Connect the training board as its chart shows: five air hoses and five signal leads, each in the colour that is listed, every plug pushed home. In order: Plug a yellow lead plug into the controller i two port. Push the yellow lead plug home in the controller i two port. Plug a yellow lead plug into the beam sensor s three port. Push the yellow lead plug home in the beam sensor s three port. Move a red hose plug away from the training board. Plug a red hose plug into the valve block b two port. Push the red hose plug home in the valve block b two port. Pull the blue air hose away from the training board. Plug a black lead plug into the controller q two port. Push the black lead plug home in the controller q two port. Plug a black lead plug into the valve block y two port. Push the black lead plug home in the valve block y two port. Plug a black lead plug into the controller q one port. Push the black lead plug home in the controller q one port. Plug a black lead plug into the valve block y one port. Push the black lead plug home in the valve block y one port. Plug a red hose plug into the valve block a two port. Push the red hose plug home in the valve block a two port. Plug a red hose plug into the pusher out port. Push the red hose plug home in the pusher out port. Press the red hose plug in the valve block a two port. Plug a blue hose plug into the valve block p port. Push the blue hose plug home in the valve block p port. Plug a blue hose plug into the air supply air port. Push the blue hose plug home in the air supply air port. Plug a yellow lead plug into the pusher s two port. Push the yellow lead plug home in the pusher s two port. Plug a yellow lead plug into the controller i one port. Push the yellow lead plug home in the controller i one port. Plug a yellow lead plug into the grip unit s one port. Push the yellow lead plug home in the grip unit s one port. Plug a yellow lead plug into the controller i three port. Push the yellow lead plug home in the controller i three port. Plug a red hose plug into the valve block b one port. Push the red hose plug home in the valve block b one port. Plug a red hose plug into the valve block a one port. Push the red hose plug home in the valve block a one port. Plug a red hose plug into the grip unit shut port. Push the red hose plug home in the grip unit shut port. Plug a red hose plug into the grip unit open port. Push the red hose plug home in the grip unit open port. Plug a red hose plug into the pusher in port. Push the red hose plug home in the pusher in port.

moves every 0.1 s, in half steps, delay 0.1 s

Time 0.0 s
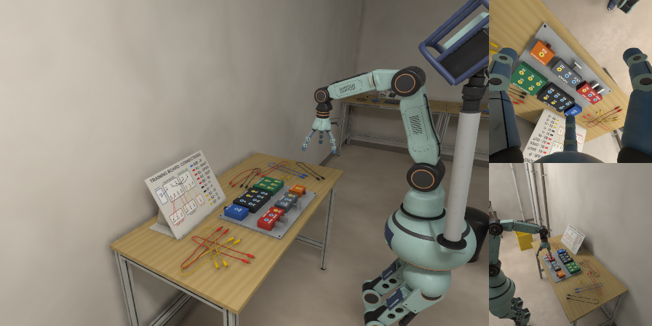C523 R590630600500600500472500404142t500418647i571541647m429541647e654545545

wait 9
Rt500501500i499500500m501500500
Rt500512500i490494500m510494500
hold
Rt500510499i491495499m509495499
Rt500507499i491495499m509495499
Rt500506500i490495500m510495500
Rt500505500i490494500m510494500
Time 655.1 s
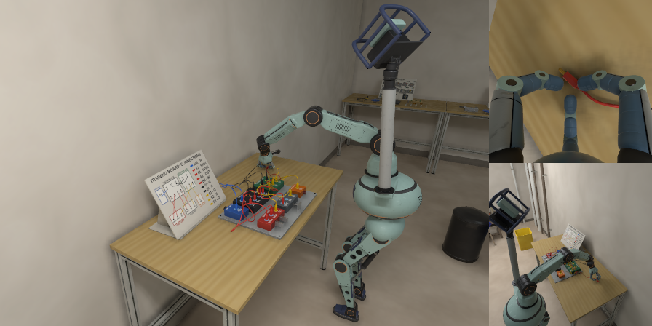C523 R536708719516583554476556420022t500481633i517509633m484509633e594607659

R503514508
R503518506
R501512504
hold
hold
Rt500505499i495498500m504498500
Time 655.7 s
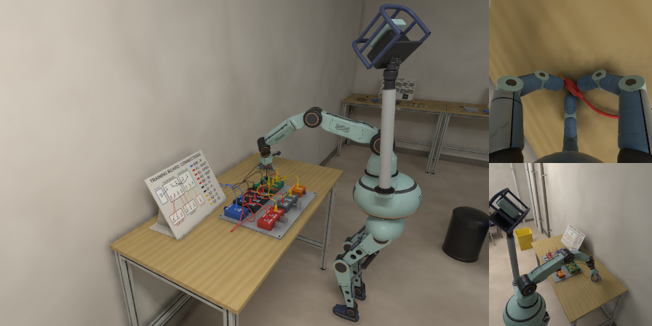C523 R537710720515583554477556420022t500481633i517509633m484509632e594609660

R500504500
Rt500505500m504498500
Rt500499500i499500500m501500500
Rt500501499i497499498m503499498
Rt500502498i495498497m505498497
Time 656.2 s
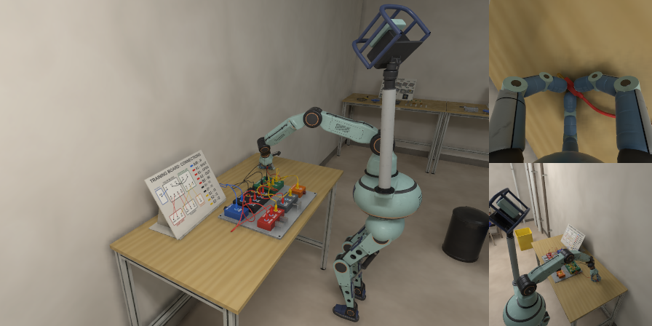C523 R537711720515583554477556420013t500485632i513507632m487507632e594609660

hold
R500504500t500502499
Rt500502499i495498497m505498497
R500504500i494498496m506498497
Rt500502499i493498496
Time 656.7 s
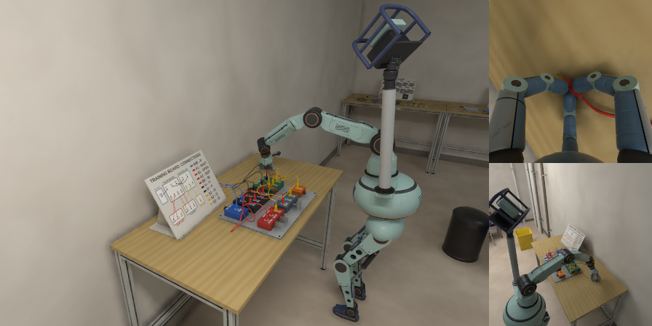C523 R537711720515583554477556420009t500488630i512505632m488505631e593609660

Rm507498496
hold
Rt500501500
R502498500i492499496m507499496
R502490500
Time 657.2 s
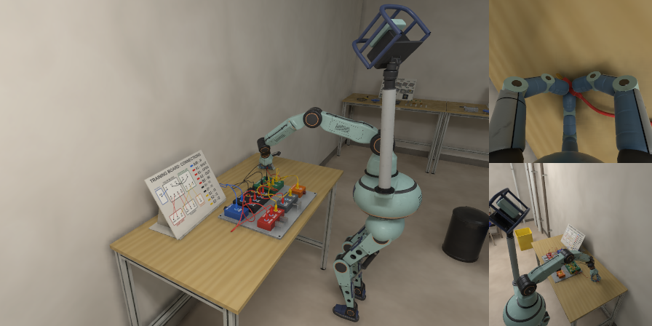C523 R537711720515583554477556420008t500489630i512505632m488505631e593609660

R500476502
R500462500t500500501
R500452500
R500450500i492500495m508499495
R500454500
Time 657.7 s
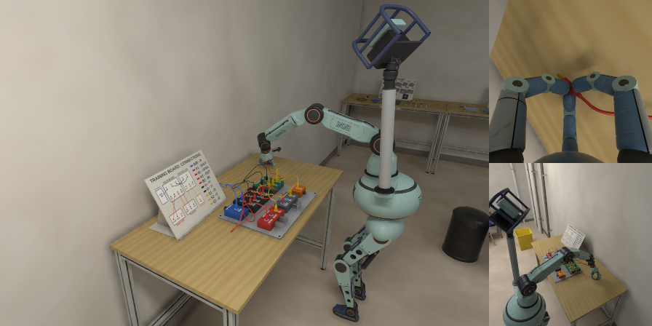C523 R537701720515583554477556420008t500489630i512505632m488505632e596602659

R500466500
R500480500
Ri491500495
hold
hold
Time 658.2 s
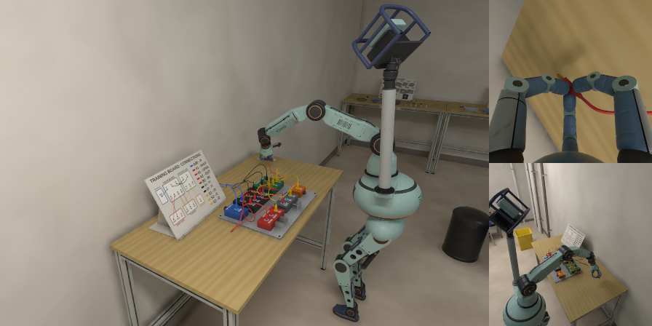C523 R537696720515583554477556420008t500489630i512505632m488505632e597599659

R506486487490500503500t500502499i488498492m511497492
R514472472481500506500m512497492
R524456459473502508500
R531448448466504510500
R535438436464510513500t500501500
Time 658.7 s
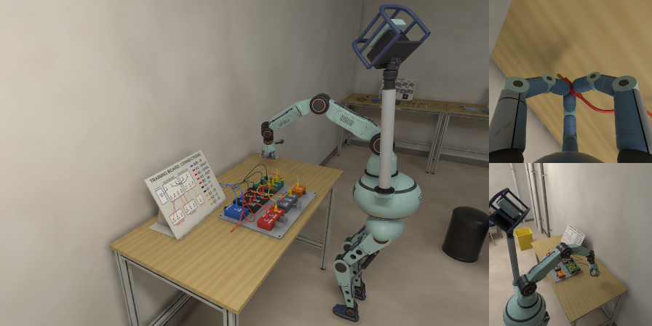C523 R540689713511591540474542413008t500490630i512505632m488506632e601590658

R540434427462518515500
R545434417461526517500
R548440412466534516500t500500501
R552442402470544512500
R552448396477550507500
